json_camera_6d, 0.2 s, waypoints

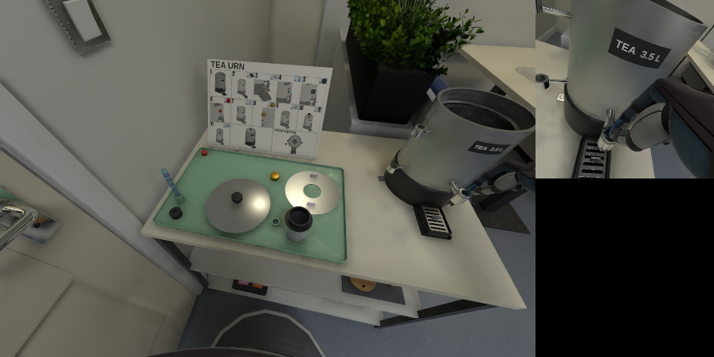R 473 22 459, -26 47 85, 51 -68 53, 0, tips 13 29 105, 14 45 106, 5 37 57, -8 35 50, -18 34 46. Base. Head 11 50. Camera 526, 0 -65 -76
{"arm": {"position": [0.473, 0.022, 0.459], "rotation": [-0.818, -0.571, 0.067, 0.515, -0.676, 0.527], "gripper": 0.000, "thumb": [0.013, 0.029, 0.105], "index": [0.014, 0.045, 0.106], "middle": [0.005, 0.037, 0.057], "ring": [-0.008, 0.035, 0.050], "little": [-0.018, 0.034, 0.046]}, "base": [0.000, 0.000, 0.000], "head": [0.195, 0.868]}

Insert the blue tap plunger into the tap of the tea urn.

{"arm": {"position": [0.473, 0.023, 0.461], "rotation": [-0.819, -0.571, 0.063, 0.509, -0.671, 0.539], "gripper": 0.000, "thumb": [0.013, 0.029, 0.105], "index": [0.014, 0.045, 0.106], "middle": [0.005, 0.037, 0.057], "ring": [-0.008, 0.034, 0.051], "little": [-0.017, 0.034, 0.046]}, "base": [0.000, 0.000, 0.000], "head": [0.195, 0.868]}
